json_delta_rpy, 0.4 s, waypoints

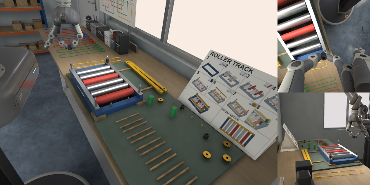R 218 483 1045, -3 -1 -100, -100 3 3, 11, tips 0 -18 175, 30 102 174, 0 16 178, -30 102 174. Base. Camera 341 -391 1363, 24 78 -58, 97 -24 8

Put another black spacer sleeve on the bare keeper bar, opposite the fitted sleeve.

{"arm": {"position": {"x": -13.4, "y": 42.6, "z": -50.5}, "rotation": {"roll": 0.6, "pitch": -0.1, "yaw": 1.0}, "grip": 0.00, "thumb": {"thumb_x": 0.0, "thumb_y": 9.8, "thumb_z": -3.7}, "index": {"index_x": 0.0, "index_y": 6.6, "index_z": -4.5}, "middle": {"middle_x": 0.0, "middle_y": -16.8, "middle_z": -6.7}, "ring": {"ring_x": 0.0, "ring_y": 0.7, "ring_z": -0.4}}, "base": {"forward": 0.2, "left": 0.0, "turn_left": 0.0}}
